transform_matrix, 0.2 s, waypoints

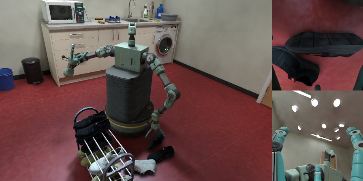R 291 -399 885, -41 22 89, 33 94 -8, 142, tips 0 -82 147, 71 41 146, -71 41 147. L 159 374 133, -1 4 -100, -88 -48 -1, 142, tips 0 105 130, 91 -53 132, -91 -52 132. Base. Camera 1420 745 1336, -79 -38 -48, -46 89 6
right matrix: 0.852 0.330 -0.406 0.291 -0.259 0.941 0.219 -0.399 0.455 -0.081 0.887 0.885; gripper: 0.142; thumb: 0.000 -0.082 0.147; index: 0.071 0.041 0.146; middle: -0.071 0.041 0.147
left matrix: 0.476 -0.879 -0.010 0.159 -0.879 -0.476 0.037 0.374 -0.037 -0.009 -0.999 0.133; gripper: 0.142; thumb: 0.000 0.105 0.130; index: 0.091 -0.053 0.132; middle: -0.091 -0.052 0.132
base: 0.000 0.000 0.000

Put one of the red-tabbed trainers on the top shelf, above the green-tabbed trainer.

right matrix: 0.852 0.330 -0.407 0.291 -0.259 0.941 0.220 -0.399 0.455 -0.082 0.887 0.885; thumb: 0.000 -0.083 0.146; middle: -0.070 0.040 0.147
left matrix: 0.479 -0.878 -0.020 0.153 -0.877 -0.479 0.027 0.371 -0.033 0.004 -0.999 0.084; thumb: 0.000 0.099 0.134; index: 0.083 -0.048 0.137; middle: -0.083 -0.048 0.137
